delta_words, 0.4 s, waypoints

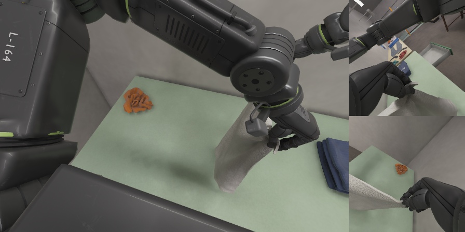R 292 280 345, 7 100 -6, -79 9 60, 0, tips 13 42 103, 19 44 106, 2 41 105, -10 38 102, -23 40 91. L 223 280 124, 9 100 -3, -95 9 29, 2, tips 14 -29 106, 18 -44 106, 4 -43 106, -11 -39 103, -23 -40 92. Base. Head 17 54. Camera 1586, 0 81 58, 100 0 0

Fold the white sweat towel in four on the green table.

R left 3t506533478i495475487m503489493r500500500l500500500 L left 2 close 2t505458475i497525487m500513492r500502499l500500500 B500500500
